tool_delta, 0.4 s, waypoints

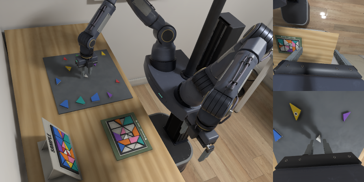R -126 961 1026, 1 100 0, 83 0 55, 30. L 323 727 473, 0 100 0, 43 0 -90, 110. Base. Camera 1000, 12 71 69, 99 -16 0

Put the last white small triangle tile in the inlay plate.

R506500502500501498500 L500500500 B500500500
